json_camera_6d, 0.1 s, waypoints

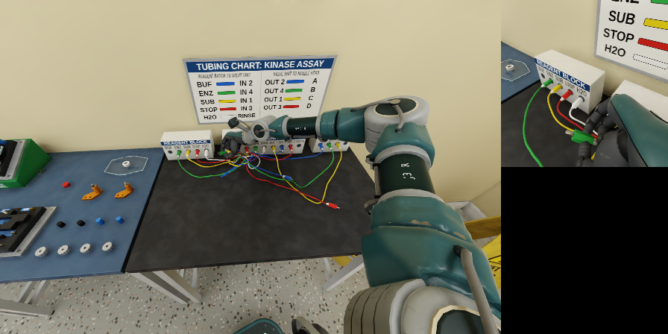R -105 -44 719, -50 75 42, -41 -64 65, 0, tips 16 36 105, 18 57 108, 7 45 63, -10 43 56, -22 42 51. Base. Head -24 46. Camera 596, 0 -69 -72
{"arm": {"position": [-0.105, -0.044, 0.719], "rotation": [-0.760, -0.151, -0.632, -0.413, -0.638, 0.650], "gripper": 0.000, "thumb": [0.016, 0.036, 0.105], "index": [0.018, 0.057, 0.108], "middle": [0.007, 0.045, 0.063], "ring": [-0.010, 0.043, 0.056], "little": [-0.022, 0.042, 0.051]}, "base": [0.000, 0.000, 0.000], "head": [-0.416, 0.803]}

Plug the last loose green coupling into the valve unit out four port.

{"arm": {"position": [-0.107, -0.043, 0.717], "rotation": [-0.750, -0.148, -0.644, -0.432, -0.628, 0.647], "gripper": 0.000, "thumb": [0.021, 0.055, 0.095], "index": [0.023, 0.036, 0.093], "middle": [0.007, 0.045, 0.063], "ring": [-0.010, 0.043, 0.056], "little": [-0.022, 0.042, 0.051]}, "base": [0.000, 0.000, 0.000], "head": [-0.431, 0.803]}
